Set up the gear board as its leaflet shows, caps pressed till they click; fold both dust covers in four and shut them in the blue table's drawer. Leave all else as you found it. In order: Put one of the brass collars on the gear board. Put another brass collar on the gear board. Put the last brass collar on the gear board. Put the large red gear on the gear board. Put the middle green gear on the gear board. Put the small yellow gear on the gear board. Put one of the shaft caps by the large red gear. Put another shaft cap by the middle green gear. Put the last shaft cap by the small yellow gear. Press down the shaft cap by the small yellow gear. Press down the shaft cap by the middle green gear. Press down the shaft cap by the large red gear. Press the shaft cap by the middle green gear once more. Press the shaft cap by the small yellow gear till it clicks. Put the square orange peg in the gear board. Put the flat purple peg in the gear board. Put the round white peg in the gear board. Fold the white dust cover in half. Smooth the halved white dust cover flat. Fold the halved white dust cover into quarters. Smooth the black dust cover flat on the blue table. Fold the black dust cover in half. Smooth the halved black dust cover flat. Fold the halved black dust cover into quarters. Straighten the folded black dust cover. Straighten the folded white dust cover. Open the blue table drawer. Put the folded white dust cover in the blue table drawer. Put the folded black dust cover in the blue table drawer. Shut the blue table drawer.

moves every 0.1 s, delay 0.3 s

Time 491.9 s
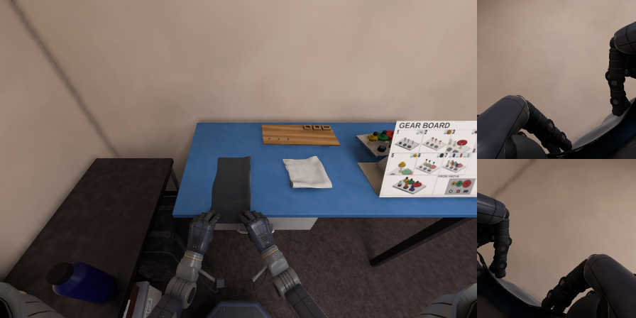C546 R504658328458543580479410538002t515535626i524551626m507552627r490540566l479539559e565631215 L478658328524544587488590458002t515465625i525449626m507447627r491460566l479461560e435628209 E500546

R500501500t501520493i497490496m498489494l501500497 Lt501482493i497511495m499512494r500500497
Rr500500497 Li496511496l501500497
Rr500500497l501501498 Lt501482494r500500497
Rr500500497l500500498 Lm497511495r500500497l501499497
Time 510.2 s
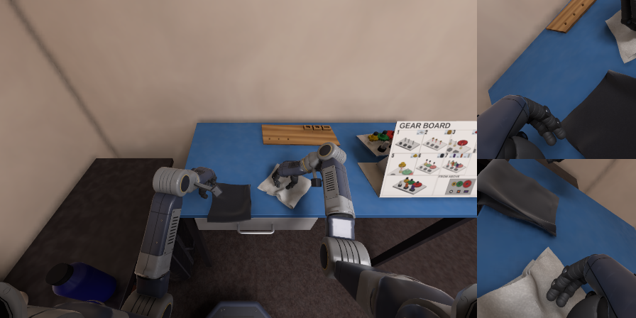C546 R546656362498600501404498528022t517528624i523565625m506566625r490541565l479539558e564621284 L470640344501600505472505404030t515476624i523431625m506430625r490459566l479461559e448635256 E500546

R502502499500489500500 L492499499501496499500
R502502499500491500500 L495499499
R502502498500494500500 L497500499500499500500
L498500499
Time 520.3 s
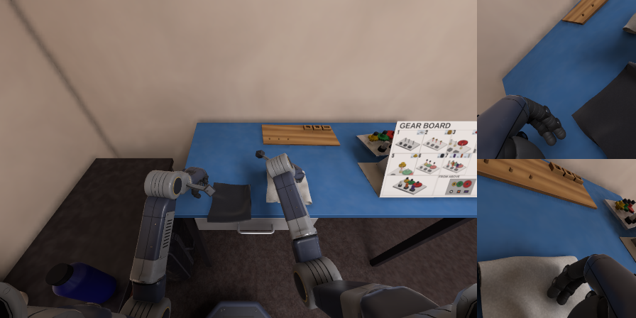C546 R549655365501600502568498573030t515524624i523570626m506570625r490540566l479539559e548630270 L465640345501600507479507402030t515476624i523431625m506430625r490459566l479461559e448635254 E500546

R499502495500486499500
R499503495500485500500t499497500
R499503494500485500500
R499503494500486500500t500497500
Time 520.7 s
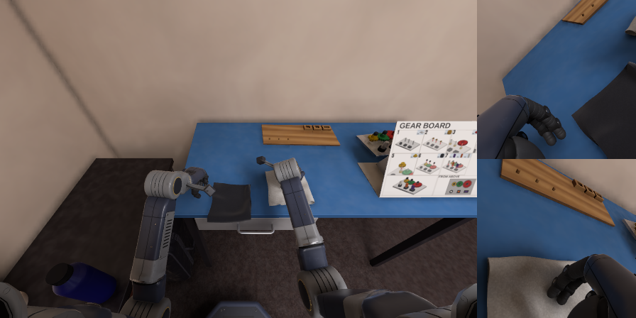C546 R548655364501600502551497586030t514524625i523570626m506570625r490540566l479539559e549632266 L465640345501600507479507402030t515476624i523431625m506430625r490459566l479461559e448635254 E500546

R499502494500486500500
R498502493500485500500
R498502492500485500500t500496501
R498502492500485499500
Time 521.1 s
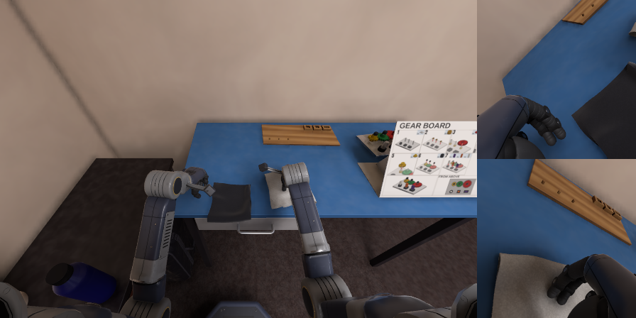C546 R548655362500600503531497595030t514524624i523570626m506570625r490540566l479539559e551633263 L465640345501600507479507402030t515476624i523431625m506430625r490459566l479461559e448635254 E500546

R498502492500485499500
R497503492500486500500
R497503491500486500500
R497503490500485500500
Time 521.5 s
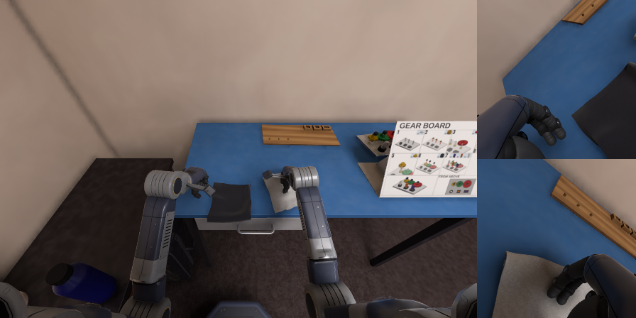C546 R547655360500600503509497600030t515524624i523570626m506570625r490540566l479539559e552634260 L465640345501600507479507402030t515476624i523431625m506430625r490459566l479461559e448635254 E500546

R497503489500485500500
R497503489500485500500
R496503488499485500500
R496503486499486500500
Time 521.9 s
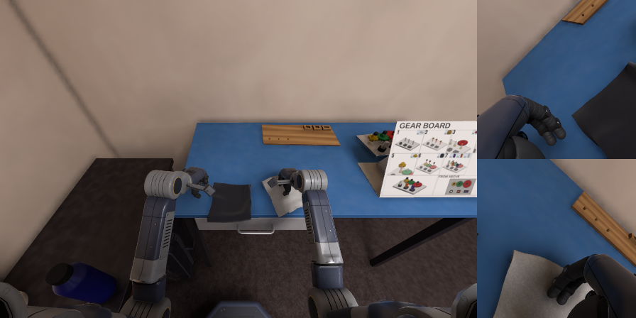C546 R545655357500600503488497599030t515524624i523570626m506570625r490540566l479539559e553634258 L465640345501600507479507402030t515476624i523431625m506430625r490459566l479461559e448635254 E500546

R495503485500486500500
R494503484500486500500t501496500
R494503484500488500500
R494503485500490501500
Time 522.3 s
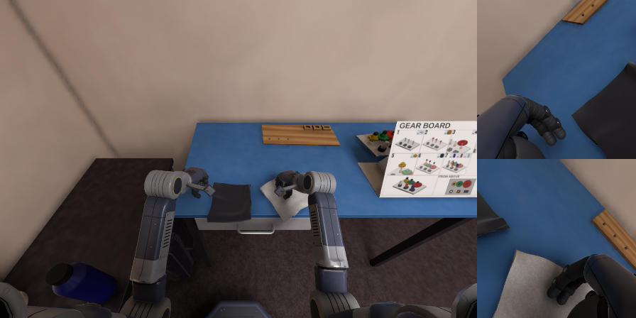C546 R544655352500600503467497594030t514524624i523570626m506570625r490540566l479539559e554635255 L465640345501600507479507402030t515476624i523431625m506430625r490459566l479461559e448635254 E500546

R495502488499493501500t502496501
R497502492499496500500
R499502495500498500500
Rt502497501i501501500
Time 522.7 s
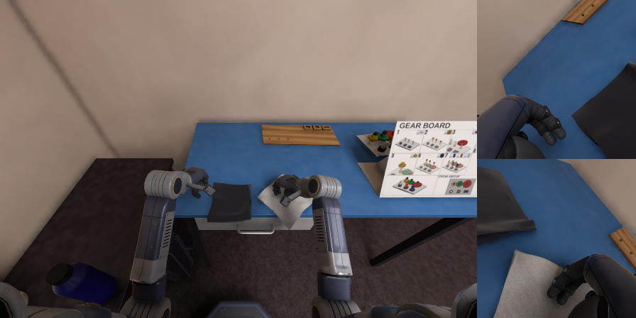C546 R541655346499600503452497588031t514523624i523569626m506570625r490540566l479539559e554635253 L465640345501600507479507402030t515476624i523431625m506430625r490459566l479461559e448635254 E500546

R500503498
hold
hold
Rt502497500i499500500
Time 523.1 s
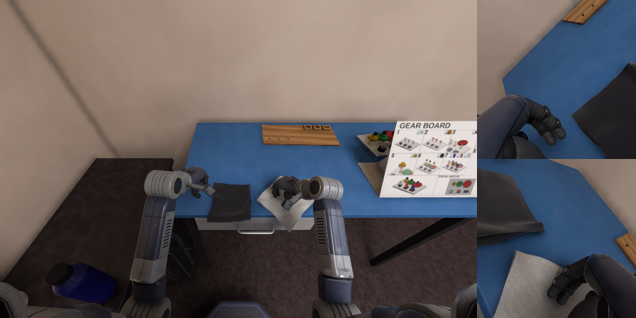C546 R541655345499600502450497587031t515523625i524570626m506570625r490540566l479539559e554635252 L465640345501600507479507402030t515476624i523431625m506430625r490459566l479461559e448635254 E500546

R500504498
hold
R500504498t503498501
R499504499500498500500
R499504499500496500500i501500500
R499504500500494500500
R500505500500491500500
R499505500500489500500t501500500
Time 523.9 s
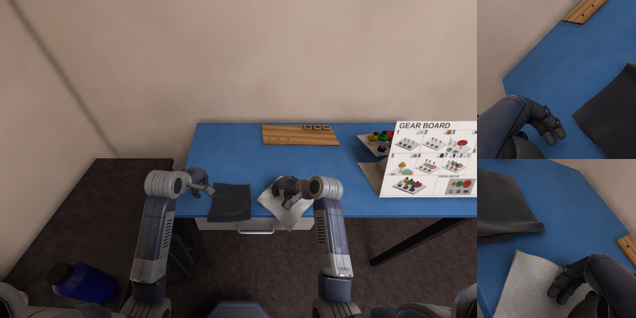C546 R541655346499600502448497585032t515523625i523570626m506570625r490540566l479539559e554635253 L465640345501600507479507402030t515476624i523431625m506430625r490459566l479461559e448635254 E500546

R499505500500489501500
R500505500500489501500t499501500i499500500
R500504499500489500500t498502500
R499504499500488500500t497503500
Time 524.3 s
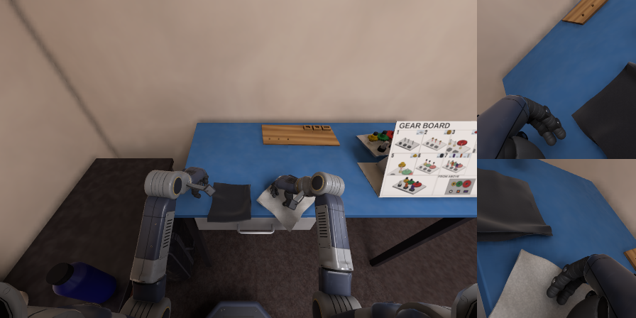C546 R540655346499600502436498577034t518521625i524570625m506570625r490540566l479539559e555634257 L465640345501600507479507402030t515476624i523431625m506430625r490459566l479461559e448635254 E500546

R499504499500488500500t496502500
R499504498501488501500t495502500
R499504497501488501500t495502500
R500504497500489500500i501500500
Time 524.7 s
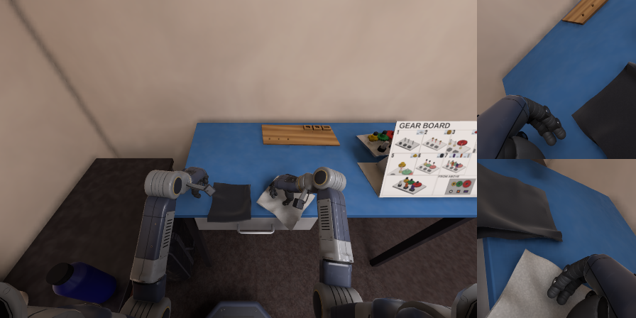C546 R540655346499600501424498565032t518523625i523570625m506570625r490540566l479539559e556633261 L465640345501600507479507402030t515476624i523431625m506430625r490459566l479461559e448635254 E500546

R499504498500489500500t496501500
R499504497500488500500
R499504495500488501500i500501500
R499504494500488501500t497499500
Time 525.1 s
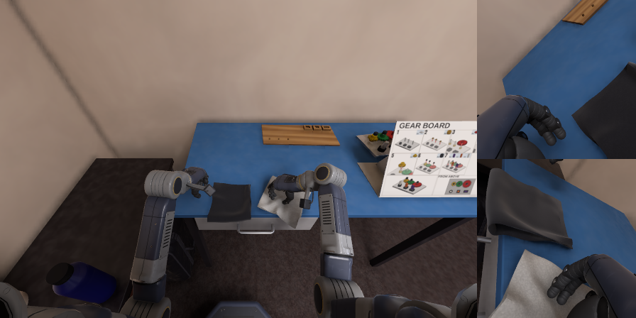C546 R539656345498600501414498551029t515525624i524570625m506570625r490540566l479539559e557632264 L465640345501600507479507402030t515476624i523431625m506430625r490459566l479461559e448635254 E500546

R498504493500488500500
R498504493500489500500t499498500
R499504493500490501500t500497500
R499504493500492501500t502497501
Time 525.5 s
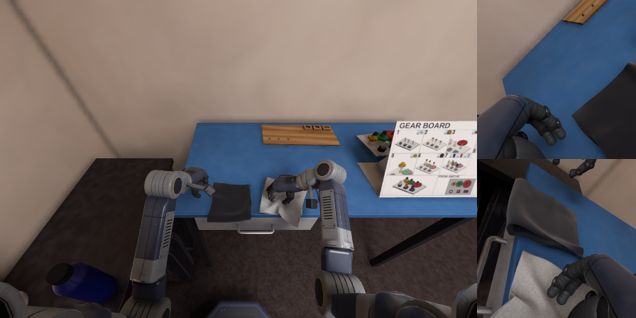C546 R538656343498600501407498535029t512526624i524570625m506570625r490540566l479539559e558631266 L465640345501600507479507402030t515476624i523431625m506430625r490459566l479461559e448635254 E500546

R499504494500495500500t503496501
hold
R500504497499499500500t504496501
Rt505496501
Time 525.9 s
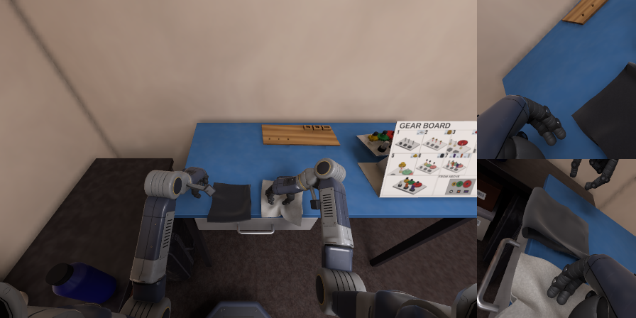C546 R538656341498600502403498525029t511525624i524570625m506570625r490540566l479539559e559631267 L465640345501600507479507402030t515476624i523431625m506430625r490459566l479461559e448635254 E500546

hold
Rt505496501
hold
hold
hold
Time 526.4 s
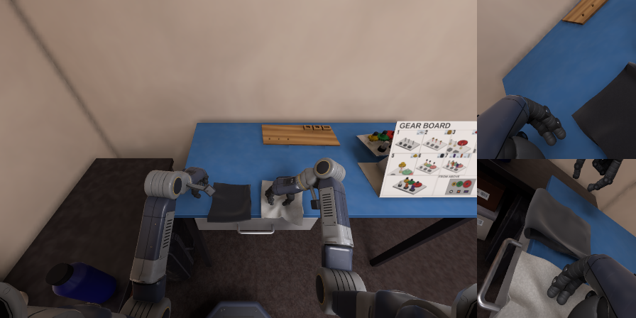C546 R538656341498600501403498524031t514524624i524570625m506570625r490540566l479539559e559631267 L465640345501600507479507402030t515476624i523431625m506430625r490459566l479461559e448635254 E500546

hold
R500504497499499501500
R500504497499498501500t504497501i501500500
R500504497500497500500
R499504497500495500500
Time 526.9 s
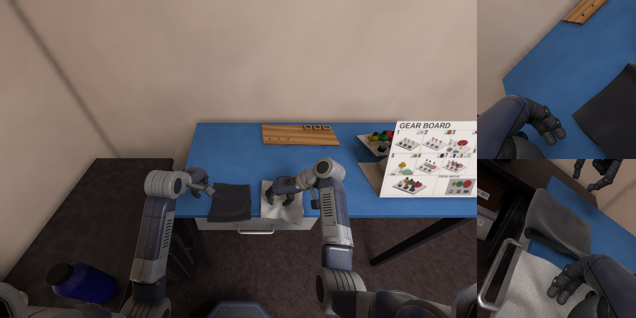C546 R538656341498600501403498524031t515524624i524570625m506570625r490540566l479539559e559631267 L465640345501600507479507402030t515476624i523431625m506430625r490459566l479461559e448635254 E500546

R499504497499494501500
R499504497499494501500
R499505497500494501500t502498500i499501500
R499505497500494500500
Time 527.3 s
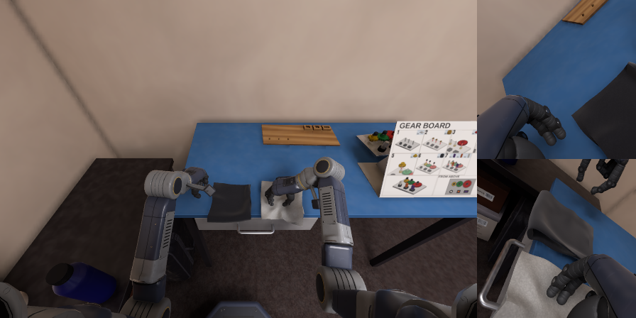C546 R538655341498600501402498518032t516523625i524570625m506570625r490540566l479539559e559630269 L465640345501600507479507402030t515476624i523431625m506430625r490459566l479461559e448635254 E500546

R499504497499496500500t501499500
R499504497499497501500
R500502497
R500499498t501501500
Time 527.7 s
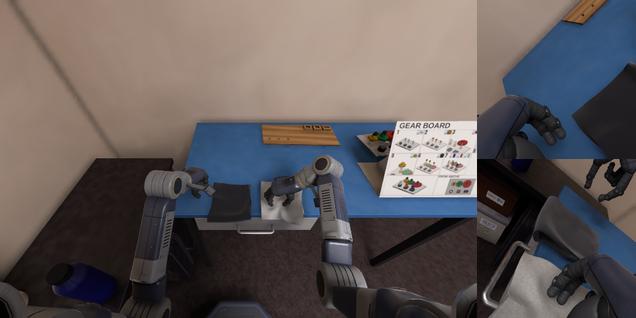C546 R537656341499600501401498510033t516522624i523570625m506570625r490540566l479539559e560630271 L465640345501600507479507402030t515476624i523431625m506430625r490459566l479461559e448635254 E500546

R500493498
R500487499
R500483499t499501500i500499500
R500482499500502500500t498501500
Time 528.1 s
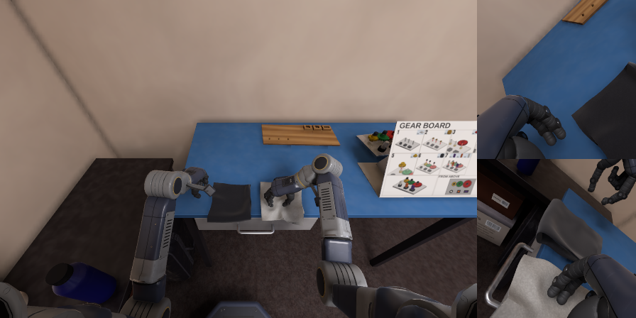C546 R537655340498600500400498508033t516522624i523570625m506570625r490540566l479539559e560629271 L465640345501600507479507402030t515476624i523431625m506430625r490459566l479461559e448635254 E500546

R502483500500508500500
R505485501501514501500
R506489502501516502500
R506491501500517502500
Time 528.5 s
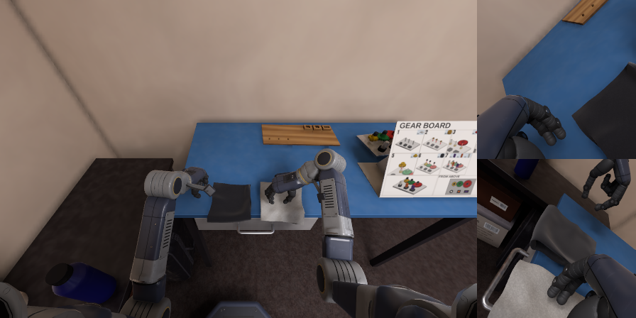C546 R537648340498600500401498511031t515523624i523570625m506570625r490540566l479539559e560629272 L465640344501600507479507402030t515476624i523431625m506430625r490459566l479461559e448635254 E500546

R505493501500518501500
R505494501501518501500
R505494501501517501500
R505494500501517501500
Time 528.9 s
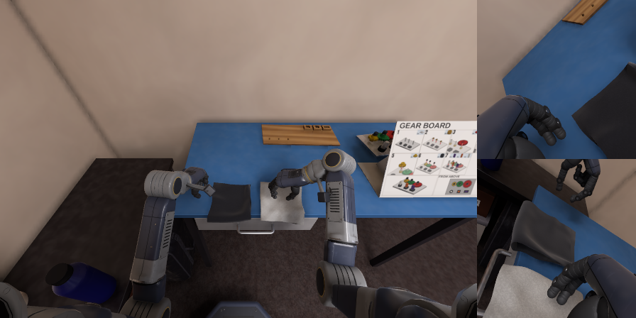C546 R540643341496600502407495535031t515523624i523570625m506570625r490540566l479539559e559631268 L465640344501600507479507402030t515476624i523431625m506430625r490459566l479461559e448635254 E500546

R505495500501517501500
R504496499501517501500
R504495499501518501500
R504495499502518502500
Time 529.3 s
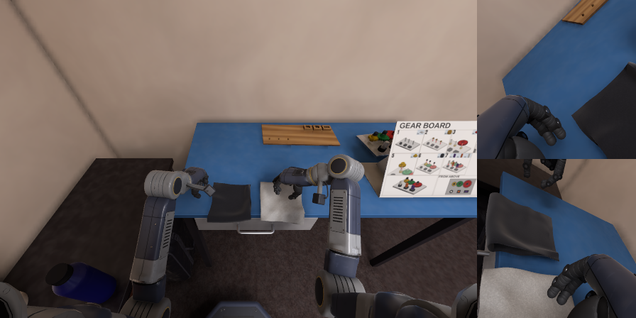C546 R542641342495600504419493559031t515523624i523570625m506570625r490540566l479539559e557632263 L465640344501600507479507402030t515476624i523431625m506430625r490459566l479461559e448635254 E500546

R503496499502517502500
R503496498502517501500
R503497498503516501500
R502498499503515501500
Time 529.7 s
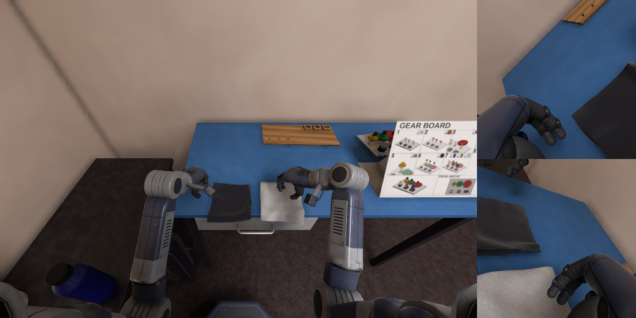C546 R544639342494599508438490578031t515523624i523570625m506570625r490540566l479539559e556634257 L465640345501600507479507402030t515476624i523431625m506430625r490459566l479461559e448635254 E500546

R501499499502511501500
R501499499501507500500
hold
R500499499500501500500
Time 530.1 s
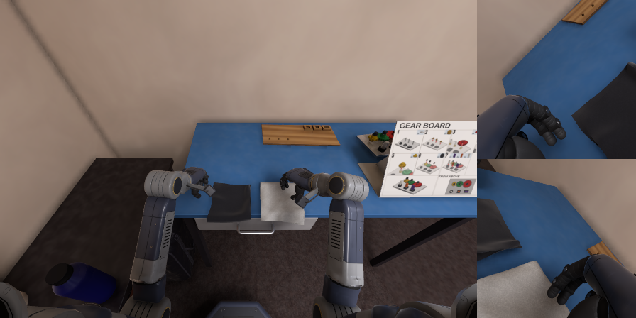C546 R545638342494599513459486590031t515523624i523570625m506570625r490540566l479539559e554635251 L465640345501600507479507402030t515476624i523431625m506430625r490459566l479461559e448635254 E500546

hold
hold
hold
B495497500
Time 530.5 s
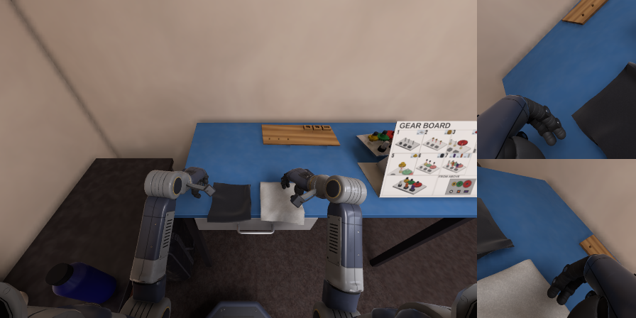C546 R545638342495599513463486592031t515523624i523570625m506570625r490540566l479539559e554635251 L465640345501600507479507402030t515476624i523431625m506430625r490459566l479461559e448635254 E500546

B486493500
R501499497 B477487500
B468482501
B460478501
B453475500
